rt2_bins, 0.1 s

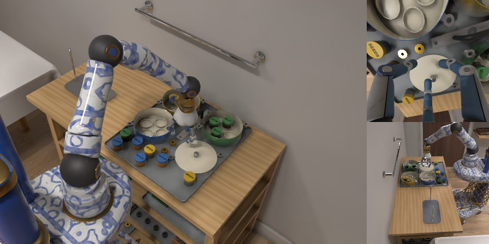R 505 -34 86, 1 5 -100, 68 -73 -3, 51, tips 0 -33 147, 29 17 147, -29 17 147. Base. Camera -269 -582 1121, 57 41 -71, 62 -78 5

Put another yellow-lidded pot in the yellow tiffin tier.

0 112 111 126 126 127 121 164 128 128 128 128 128 128 128 128 128 128 128 128
